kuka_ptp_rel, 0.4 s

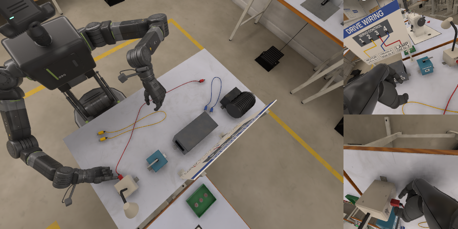R joints 55 31 -34 81 74 -60 150, 678 -129 52, 62 79 -1, -4 2 -100, 12, tips 15 27 124, 15 66 126, 7 44 70, -10 41 63, -21 40 57. L joints 120 53 -84 107 77 -80 70, 556 205 266, 7 -21 -97, -98 -18 -3, 17, tips 15 -24 124, 16 -68 125, 6 -43 74, -10 -40 66, -22 -39 60. Torso joints 174. Base. Camera 806 38 928, -23 30 -93, 64 76 9

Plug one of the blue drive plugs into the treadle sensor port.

R: PTP_REL {A1 4.12, A2 10.20, A3 -1.68, A4 9.44, A5 -0.46, A6 -6.99, A7 -8.64}
R: GRIP(12.2)
R: SET_middle({middle_x 0.0, middle_y -0.1, middle_z 1.3})
R: SET_ring({ring_x 0.1, ring_y 0.1, ring_z 1.5})
R: SET_little({little_x -0.3, little_y 0.1, little_z 0.9})
L: PTP_REL {A1 -6.31, A2 11.35, A3 -1.51, A4 -5.32, A5 0.03, A6 12.36, A7 -7.26}
L: GRIP(2.2)
L: SET_thumb({thumb_x 0.9, thumb_y -11.1, thumb_z -3.1})
L: SET_index({index_x 1.1, index_y 11.8, index_z -3.4})
L: SET_middle({middle_x 0.1, middle_y 0.0, middle_z -1.6})
L: SET_ring({ring_x 0.0, ring_y 0.1, ring_z -1.7})
L: SET_little({little_x -0.1, little_y 0.1, little_z -1.3})
SET_torso({t1 -1.3})
